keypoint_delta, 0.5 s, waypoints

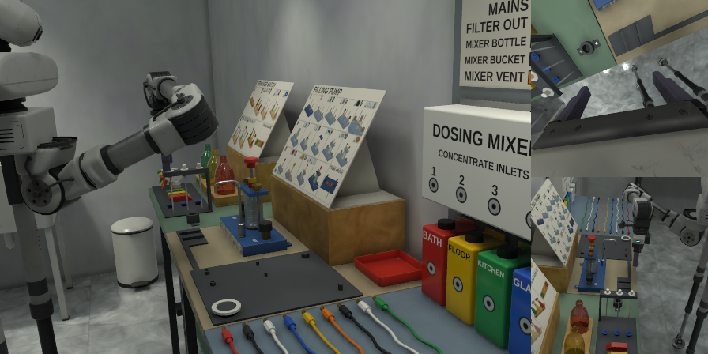R -294 277 1425, 0 100 0, 13 0 -99, 110. Base. Camera 485, -1 23 97, 100 5 0

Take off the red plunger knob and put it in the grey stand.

R500500500 B544420572
